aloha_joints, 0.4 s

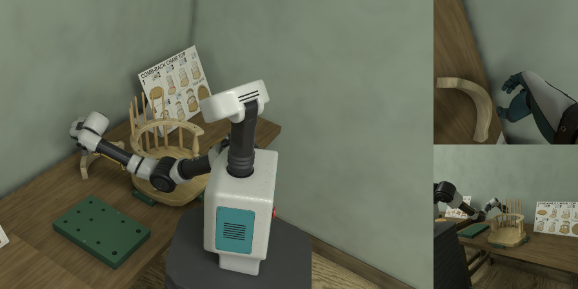R joints 46 16 64 -18 -66 -12, 640 -481 125, -7 -59 -80, 100 -9 -3, 40, tips 15 20 124, 24 74 126, 6 75 126, -10 40 66, -21 39 60. Torso joints 272. Base. Camera 20 885 1244, 7 -80 -60, -98 -17 12
[0.800, 0.272, 1.115, -0.314, -1.145, -0.216, 0.41, 0.015, 0.020, 0.124, 0.024, 0.074, 0.126, 0.006, 0.075, 0.126, -0.010, 0.040, 0.066, -0.021, 0.039, 0.060, 0.272, 0.000, 0.000, 0.000]

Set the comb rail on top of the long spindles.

[1.009, 0.301, 0.654, -0.385, -1.031, 0.073, 0.41, 0.015, 0.020, 0.124, 0.024, 0.074, 0.126, 0.006, 0.075, 0.126, -0.010, 0.040, 0.066, -0.021, 0.039, 0.060, 0.272, 0.000, 0.000, 0.000]
